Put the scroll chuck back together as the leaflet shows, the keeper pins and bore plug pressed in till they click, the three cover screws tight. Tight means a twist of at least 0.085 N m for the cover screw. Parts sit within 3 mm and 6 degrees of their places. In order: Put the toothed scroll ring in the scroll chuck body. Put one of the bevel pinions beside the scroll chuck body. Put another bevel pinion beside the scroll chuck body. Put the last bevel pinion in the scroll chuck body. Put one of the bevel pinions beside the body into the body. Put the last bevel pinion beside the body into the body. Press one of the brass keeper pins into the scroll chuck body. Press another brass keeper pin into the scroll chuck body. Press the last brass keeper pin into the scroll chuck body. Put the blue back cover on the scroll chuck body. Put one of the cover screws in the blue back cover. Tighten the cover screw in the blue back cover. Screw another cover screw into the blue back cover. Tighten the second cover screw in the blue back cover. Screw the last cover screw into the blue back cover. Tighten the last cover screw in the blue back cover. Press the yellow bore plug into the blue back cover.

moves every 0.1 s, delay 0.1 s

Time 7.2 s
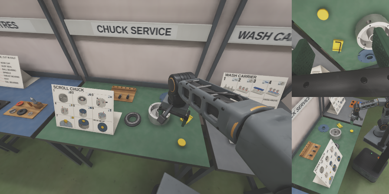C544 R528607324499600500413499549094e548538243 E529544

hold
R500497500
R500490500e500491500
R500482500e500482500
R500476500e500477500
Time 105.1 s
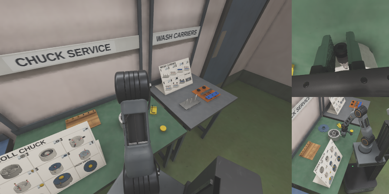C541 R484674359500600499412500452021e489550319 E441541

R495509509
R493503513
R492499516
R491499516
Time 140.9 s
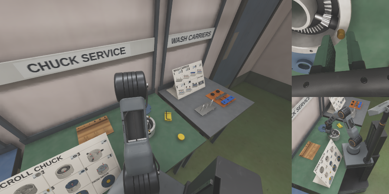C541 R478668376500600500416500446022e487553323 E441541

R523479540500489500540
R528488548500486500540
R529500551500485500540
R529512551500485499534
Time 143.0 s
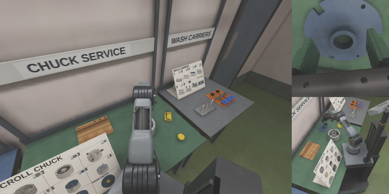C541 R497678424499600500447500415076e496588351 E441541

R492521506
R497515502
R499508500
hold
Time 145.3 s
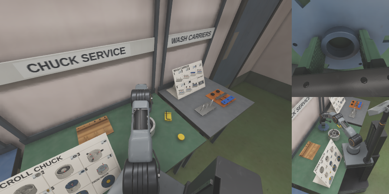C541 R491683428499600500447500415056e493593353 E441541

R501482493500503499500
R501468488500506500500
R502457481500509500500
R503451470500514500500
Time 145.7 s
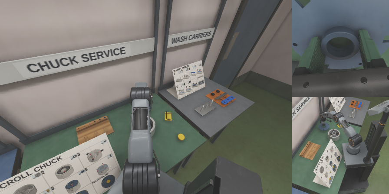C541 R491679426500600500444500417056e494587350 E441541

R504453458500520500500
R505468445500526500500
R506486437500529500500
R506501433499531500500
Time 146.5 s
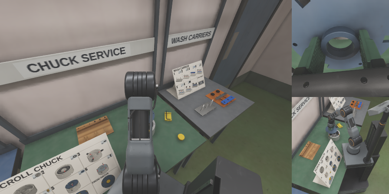C541 R495663383500600501403500475056e495553323 E441541

R502501479499509500500
R501499490499504500500
hold
hold
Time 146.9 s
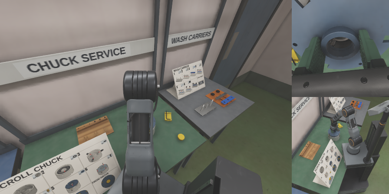C541 R496665373500600500400500491056e496550318 E441541

hold
R499501500
R499505500
R500507500
R500506501
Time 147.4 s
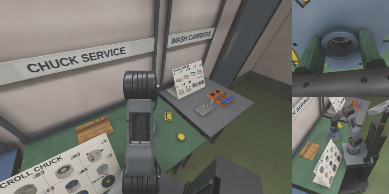C541 R496666373500600500400500492056e496550319 E441541

R500505500
R500505500
R500505499
R500503500
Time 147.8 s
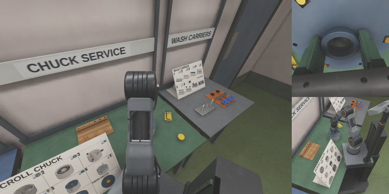C541 R496670373500600500400500491056e496552322 E441541

hold
hold
R500504500500501500513
hold
hold
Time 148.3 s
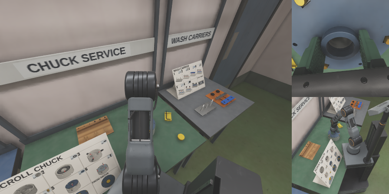C541 R496670373500600500400500491056e496552323 E441541

hold
hold
hold
R500499499
R500493499
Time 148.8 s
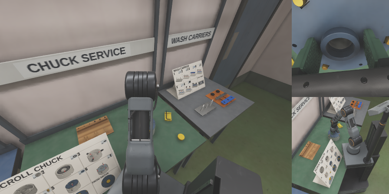C541 R496671373500600500400500492068e496553323 E441541

R494485501500499499460
R482478504500497499460
R467478508500494500460
R453484512500492500500
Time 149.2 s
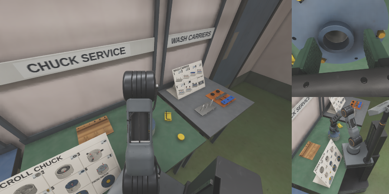C541 R494667373500600500400500491069e494550319 E441541

R444495514500490500460
R441506515500490500467
R441514514500490501500
R441517514500490501500
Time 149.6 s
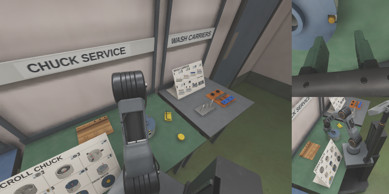C541 R471663379501600500403501477039e485552321 E441541

R441517514500490501500
R441517515500490500500
R442517515500490500500
R442518515500490501500
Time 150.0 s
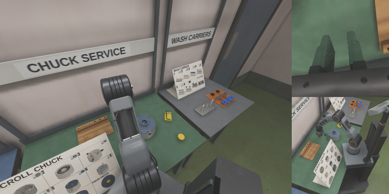C541 R447669385501600500407501464024e472561329 E441541

R446516513500491501500
R452514512500492501500
R464511509501494501500
R477508506501496501500
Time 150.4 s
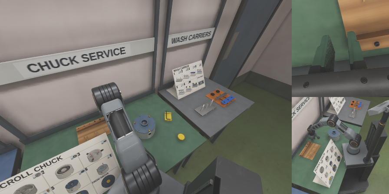C541 R424676390500600500412500452024e460574334 E441541

R488504504500498500500
R495502502500499500500
hold
R500500500
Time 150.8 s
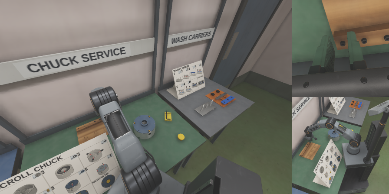C541 R418678392500600500414500448024e457579335 E441541

hold
R499501502
R498502505
R495506508
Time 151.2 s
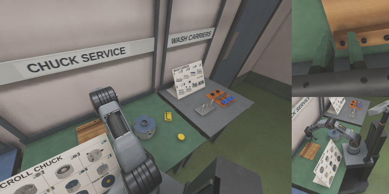C541 R417678392500600500414500448024e457579335 E441541

R493512512
R493514511
R496512507
R499508502
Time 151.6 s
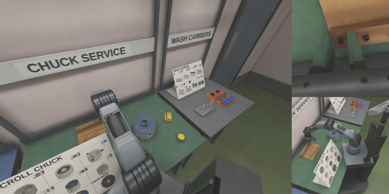C541 R415682396500600500414500448024e455586338 E441541

R500504500
hold
hold
R500499500500500500476
R500500500
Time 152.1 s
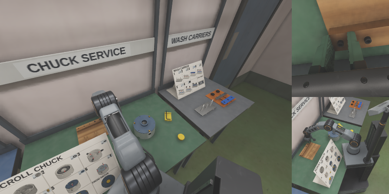C541 R415684397500600500414500448024e454587338 E441541

hold
hold
hold
hold
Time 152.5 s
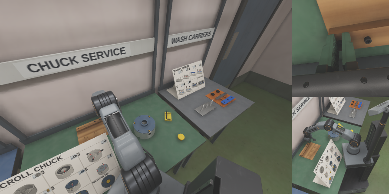C541 R415684397500600500414500448009e454587338 E441541

R500496500
R500490500
R500486500
R500485500
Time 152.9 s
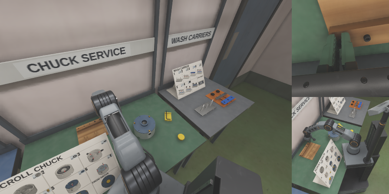C541 R415682397500600500414500448008e455586338 E441541

R500488500
hold
R500499500
hold
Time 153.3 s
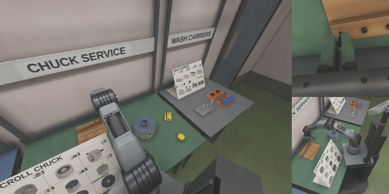C541 R415678397500600500414500448008e455584337 E441541

hold
R506498499500499500500
R514496498500497500500
R527493497500494500500
R540490495500491500500
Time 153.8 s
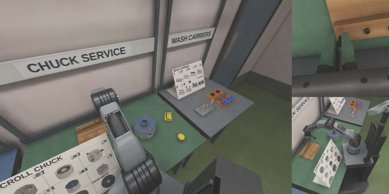C541 R417677396500600500416500446008e457582337 E441541

R552487494500488500500
R559485493499487500500
R562484492499487500500
R563484492499486500500
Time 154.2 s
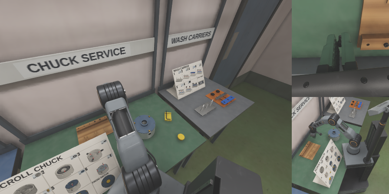C541 R437672394499600500425500434008e467570334 E441541

R563484492500486499500
R563484492500486499500
R563484492499486499500
R563485491499486499500
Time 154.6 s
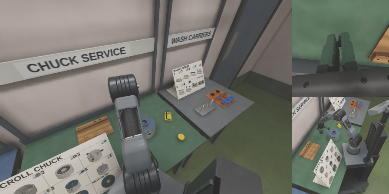C541 R463665391499600501440500420008e481559329 E441541

R563487489499486500500
R562491486499486500500
R560498480500486500500
R557505475500486499500
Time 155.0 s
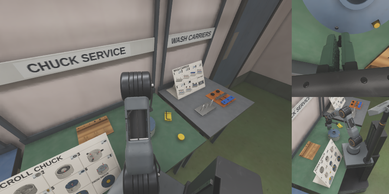C541 R489660387499600500457500410008e493553324 E441541

R549511472500488499500
R539513473499491499500
R526512480499494500500
R515507488500496500500
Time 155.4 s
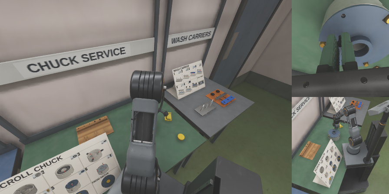C541 R508663377500600500472500404008e501551319 E441541

R507504494
hold
hold
hold
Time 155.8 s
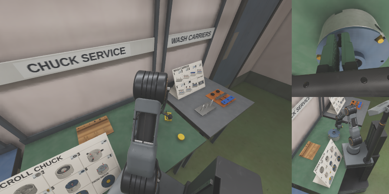C541 R514666372500600500477500403008e504551319 E441541

R500504501
R500508502
R500510502
R500509501500503500500
R500506500500522500500
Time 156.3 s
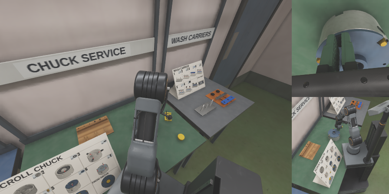C541 R514668373500600500476500403008e504552321 E441541

R500502501500542499500
R500501501500553499500
R500501501501552500500
R500501501501534500500
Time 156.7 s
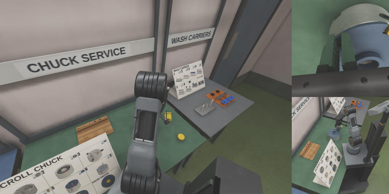C541 R514670373500600499433500426008e504553322 E441541

hold
hold
hold
R500501500500500500510
R500501500500500500507
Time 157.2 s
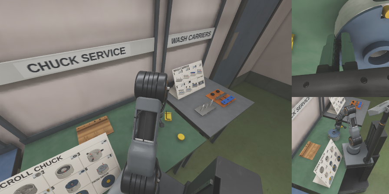C541 R514670373500600500414500449008e504553322 E441541

hold
hold
hold
hold
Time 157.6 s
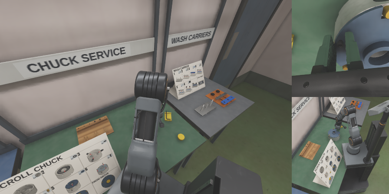C541 R514670373500600500414500449015e504553322 E441541

R502500501
R505502503
R503502507
R497501513
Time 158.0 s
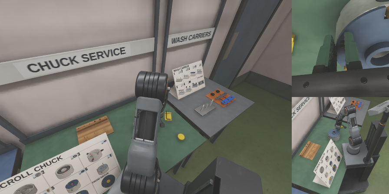C541 R515671373500600500414499449016e505553323 E441541

R492500514
R489500506
R492500495
R500500486
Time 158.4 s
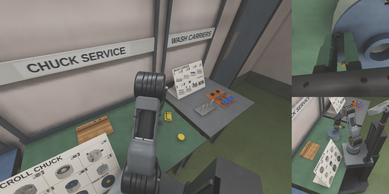C541 R511671376500600500414500449015e503554324 E441541

R507500481
R508500478
R509500484
R512500494
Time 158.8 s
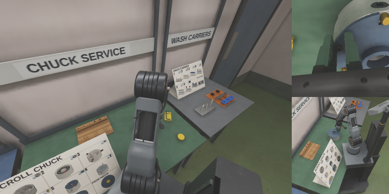C541 R514671370500600501414501449016e504552321 E441541

R508500505
R500500514
R493500520
R492500522
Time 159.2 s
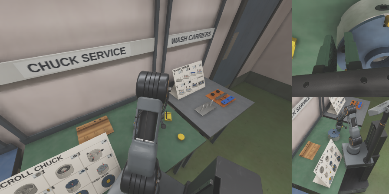C540 R516671372499600499414499448016e506553322 E441541

R491499516
R489499506
R492499495
R499500486
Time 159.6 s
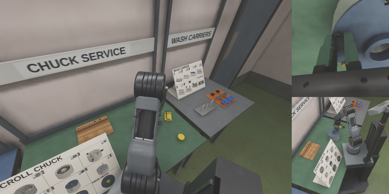C541 R511671376500600500414500449015e503554324 E441541

R507500481
R508500478
R509500484
R512500494
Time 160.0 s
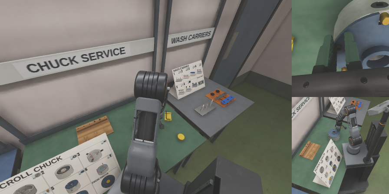C541 R514671370500600501414501449016e504552321 E441541

R508500506
R500500515
R493500519
R492500522
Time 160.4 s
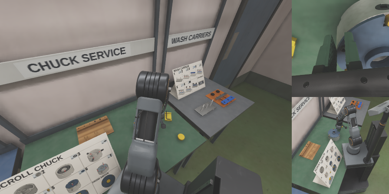C540 R516671372499600499414499448016e506553322 E441541

R491500516
R489500506
R492500495
R499499486
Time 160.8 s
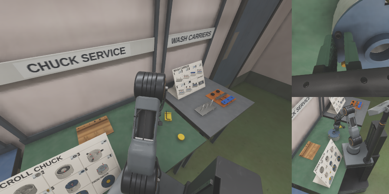C541 R511671376500600500414500449015e503554324 E441541

R507500481
R509500478
R509500484
R511500495
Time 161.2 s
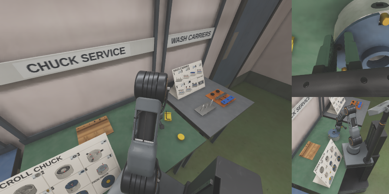C541 R515671370500600501414501449016e504552321 E441541

R508500506
R500500514
R494500519
R492500521
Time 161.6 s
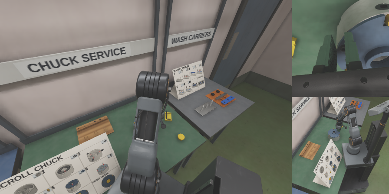C540 R516671372499600499414499448016e506553322 E441541

R490499516
R489499506
R492500495
R500500486
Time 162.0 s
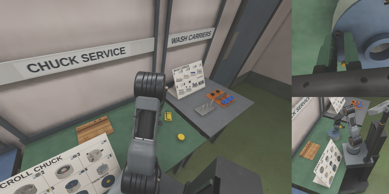C541 R512671376500600500414500449015e503554324 E441541

R507500481
R508500478
R508500483
R507500492
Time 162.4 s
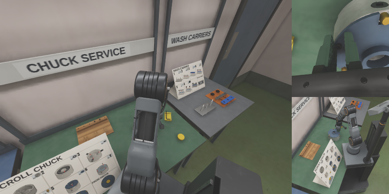C541 R514670370500600501414501449016e504552321 E441541

R503500502
R496500512
R493501512
R495500507
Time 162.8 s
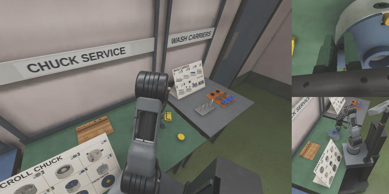C541 R515671372500600500414500449015e505553321 E441541

hold
hold
R500500500500500500485
hold
hold
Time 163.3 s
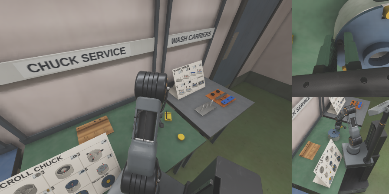C541 R514671373500600500414500449015e504553322 E441541

hold
hold
R500500500
R500500500500512500500
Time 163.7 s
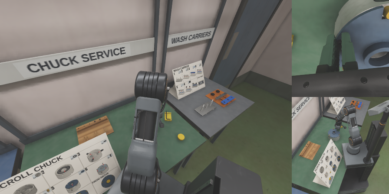C541 R514671373500600500414500449009e504553322 E441541

R500500500500533500500
R500500500500549500500
R500500500500555500500
R500500500500544500500
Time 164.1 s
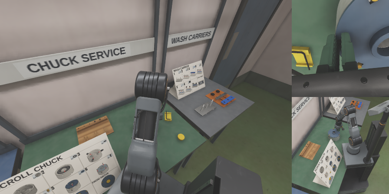C541 R514671373500600500400500496009e504553323 E441541

R500500500500523500500
hold
hold
R499500500500501500510
hold
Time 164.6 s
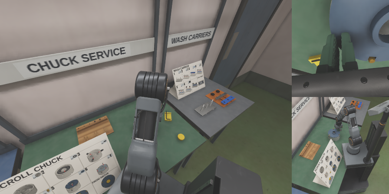C541 R514671373500600500403500526009e504553323 E441541

R499500500500500500500
hold
hold
hold
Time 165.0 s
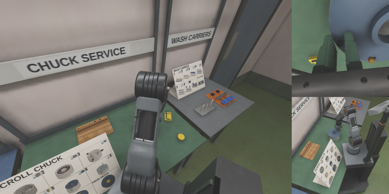C541 R514671373500600500403500526017e504553323 E441541

R500499500
R500494500
R498488500500500500505
R488482501500497500500
R474478503500494500500
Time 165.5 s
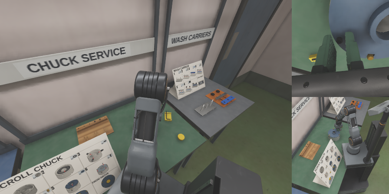C541 R514668373500600500403500526019e504552321 E441541

R458478506500491500500
R448481507500489500500
R442489509500487500500
R440499509500487500500
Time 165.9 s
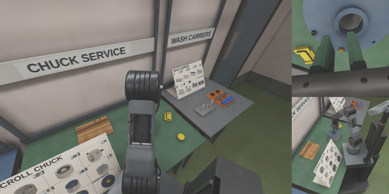C541 R498659375500600500401500514024e496548316 E441541

R439508508500487500500
R439513508500487500500
R440515508500487501500
R440515509500487501500
